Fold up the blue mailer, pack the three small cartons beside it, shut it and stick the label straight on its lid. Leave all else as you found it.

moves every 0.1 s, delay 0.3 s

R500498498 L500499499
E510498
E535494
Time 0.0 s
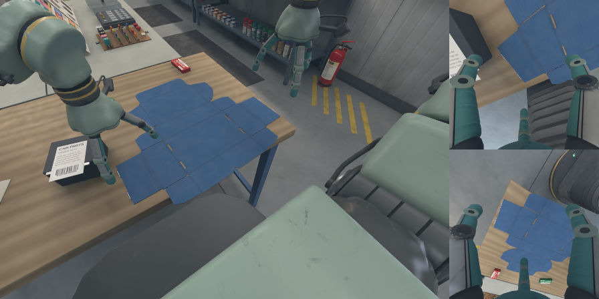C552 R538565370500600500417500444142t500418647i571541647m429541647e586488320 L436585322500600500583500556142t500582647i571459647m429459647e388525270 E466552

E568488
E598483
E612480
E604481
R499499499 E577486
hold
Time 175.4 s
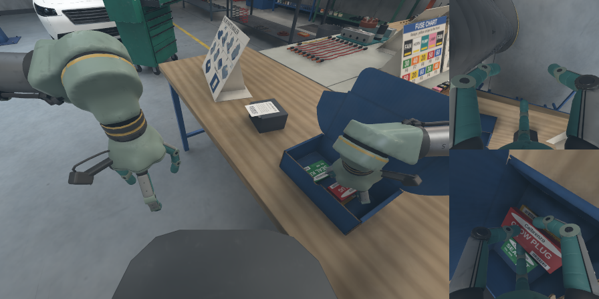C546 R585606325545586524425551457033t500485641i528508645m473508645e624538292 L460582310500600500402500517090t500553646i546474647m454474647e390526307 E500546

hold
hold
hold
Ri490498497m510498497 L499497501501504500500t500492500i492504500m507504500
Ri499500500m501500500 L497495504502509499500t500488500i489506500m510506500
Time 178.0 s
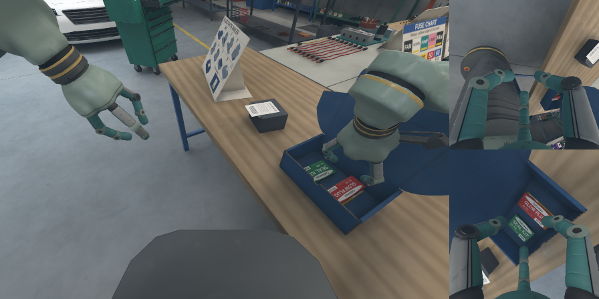C546 R572579324534592521429540442068t500458646i537521647m463521646e620524293 L448565335532593516523475594040t500528647i524486646m476486646e372527289 E500546

R461472509486478515500 L494490511506523498500
R476482505492486510500 L497494506504514499500
hold
R496496500499497502500
hold
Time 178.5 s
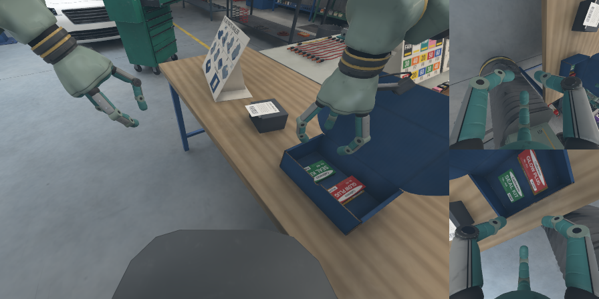C546 R551564329505600503452505412068t500458646i537521647m463521646e612520300 L445560342541591510560464572040t500528647i524486646m476486646e372527289 E500546

hold
hold
hold
hold
R501499498
hold
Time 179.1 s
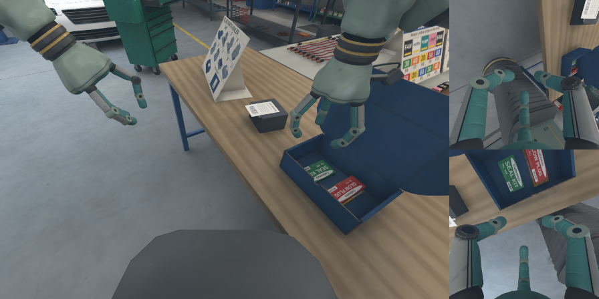C546 R548562330500600500458500409068t500458646i537521647m463521646e610519301 L445559342542590509564463567040t500528647i524486646m476486646e372527289 E500546

hold
R501499499
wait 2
B500501498
B502503492
B503505482
B505508472
B507511463
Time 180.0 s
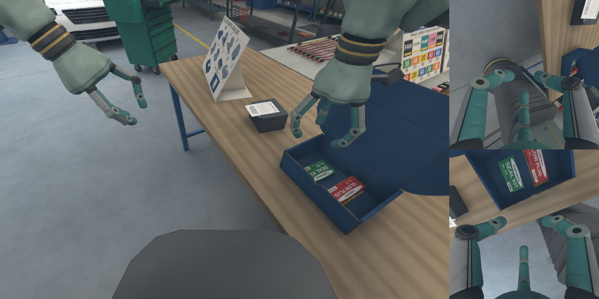C546 R548562330500600500458500409068t500458646i537521647m463521646e610519301 L445559342542590509564463567040t500528647i524486646m476486646e372527289 E500546

B510515454
B511517446
B512519438
B514521431
R501499498 B516523424
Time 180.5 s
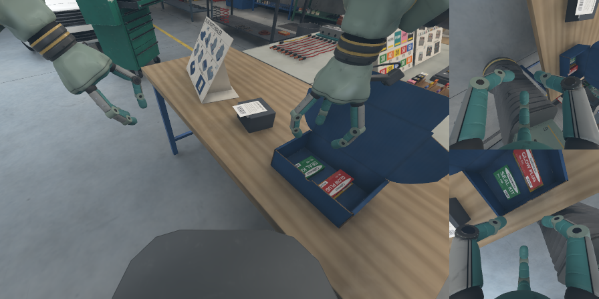C546 R548562330500600500458500409068t500458646i537521647m463521646e610519301 L445559343542590509564463567040t500528647i524486646m476486646e372527290 E500546

B517524420
B517525416
B518526414
B518526411
B519526411
